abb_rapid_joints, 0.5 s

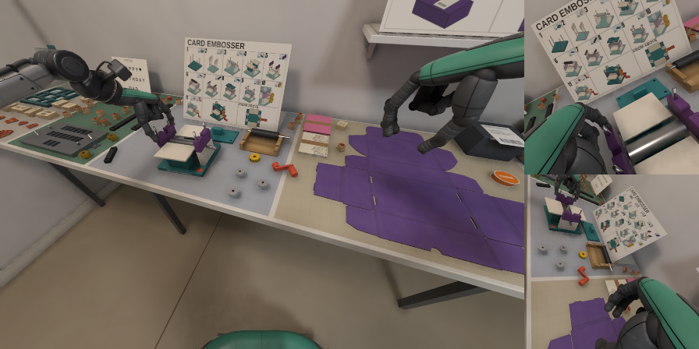R joints 115 82 -67 129 -80 80 -159, 429 -228 233, 0 0 -100, 87 49 0, 36, tips 15 21 124, 24 72 125, 6 72 125, -10 41 66, -21 39 60. L joints 101 60 -79 82 91 -59 12, 657 293 104, -4 -19 -98, -98 21 0, 48, tips 16 -3 124, 15 -89 126, 6 -44 63, -10 -43 56, -22 -41 51. Torso joints 149. Base. Head 0 32. Camera 199 0 387, 69 0 -72, 0 -100 0
T_ROB_R: MoveAbsJ [115.5,82.3,-66.9,128.9,-79.8,80.2,-158.7], vmax, fine, tool0;
T_ROB_R: g_MoveTo 36.4;
T_ROB_R: Set_thumb [15.3,20.9,124.2];
T_ROB_R: Set_index [23.9,72.4,125.1];
T_ROB_R: Set_middle [5.9,72.4,125.3];
T_ROB_R: Set_ring [-9.8,40.6,65.8];
T_ROB_R: Set_little [-21.0,39.1,59.9];
T_ROB_L: MoveAbsJ [101.4,60.0,-79.5,81.8,91.4,-59.2,12.2], vmax, fine, tool0;
T_ROB_L: g_MoveTo 48.5;
T_ROB_L: Set_thumb [15.7,-3.4,124.5];
T_ROB_L: Set_index [15.3,-89.3,125.6];
T_ROB_L: Set_middle [6.4,-44.5,63.0];
T_ROB_L: Set_ring [-9.9,-43.1,55.9];
T_ROB_L: Set_little [-21.6,-41.4,51.1];
Set_torso [149.2];
Set_base [0.0,0.0,0.0];
Set_head [-0.1,31.7];

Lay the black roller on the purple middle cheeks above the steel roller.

T_ROB_R: Set_thumb [15.4,21.0,124.2];
T_ROB_R: Set_index [23.8,72.4,125.1];
T_ROB_R: Set_middle [5.9,72.4,125.2];
T_ROB_R: Set_ring [-9.9,40.1,65.0];
T_ROB_R: Set_little [-20.7,39.2,60.1];
T_ROB_L: MoveAbsJ [101.3,60.1,-79.5,81.9,91.4,-59.1,12.2], vmax, fine, tool0;
T_ROB_L: g_MoveTo 56.3;
T_ROB_L: Set_thumb [15.8,2.5,124.4];
T_ROB_L: Set_index [15.2,-95.3,125.5];
T_ROB_L: Set_middle [6.4,-42.5,70.4];
T_ROB_L: Set_ring [-9.9,-40.8,62.1];
T_ROB_L: Set_little [-21.7,-39.2,56.2];
Set_base [-0.1,0.0,0.0];
Set_head [0.0,31.7];
